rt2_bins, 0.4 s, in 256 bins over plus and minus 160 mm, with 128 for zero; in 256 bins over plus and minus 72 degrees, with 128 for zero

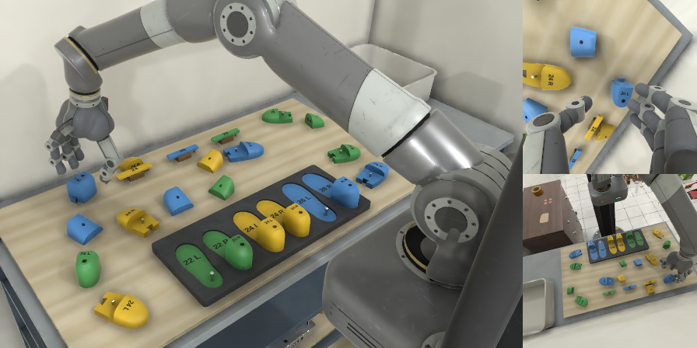R 774 254 110, 13 7 -99, 88 45 15, 60, tips 0 -43 176, 30 51 179, 0 41 178, -30 50 178. Base. Camera -168 576 781, 60 -54 -59, -64 -76 3

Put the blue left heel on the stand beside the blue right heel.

0 152 138 128 129 127 119 154 128 128 128 128 128 128 128 128 128 128 128 128 128 128 128
